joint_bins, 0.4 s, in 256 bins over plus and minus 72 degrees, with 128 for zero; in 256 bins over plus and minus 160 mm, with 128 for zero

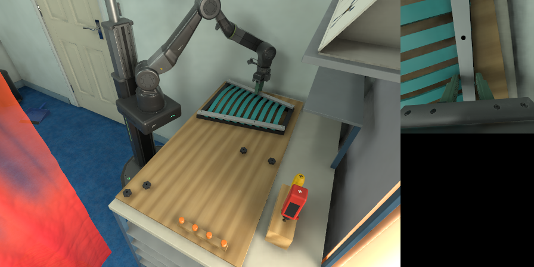R joints -59 52 66 0 63 53, 423 487 57, 0 0 -100, -10 99 0, 32. Torso joints 484. Base. Camera 1010 -538 745, -53 52 -67, 69 72 1

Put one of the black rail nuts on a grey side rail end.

137 120 134 128 130 109 75 128 128 128 128
